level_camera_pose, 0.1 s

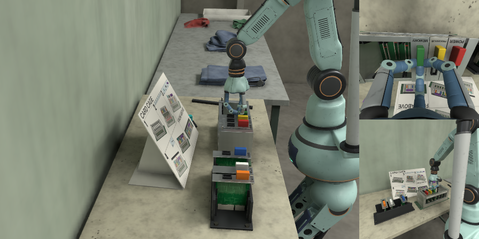R 228 665 1492, 7 99 -8, -54 -3 -84, 3, tips 0 -11 141, 9 10 142, -2 3 139. Base. Camera 1668, 0 42 91, 100 -1 0
R557666623507599492446497416003t500500500i500500500m500500500 B500500500

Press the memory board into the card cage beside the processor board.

R558669623508600494445499416046t500534472i461473451m533479458
